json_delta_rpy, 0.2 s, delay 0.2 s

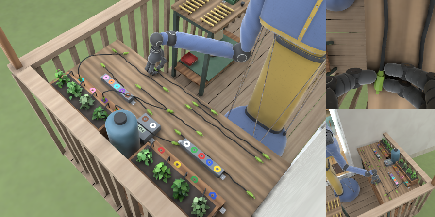R 504 -590 822, 0 -4 -100, 100 -4 0, 11, tips 0 -19 158, 15 15 159, -15 15 160. Base. Camera 1377 342 2195, -41 -41 -81, -70 71 0

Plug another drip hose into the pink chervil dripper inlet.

{"arm": {"grip": 0.08, "index": {"index_x": 0.0, "index_y": -2.1, "index_z": 0.1}}}
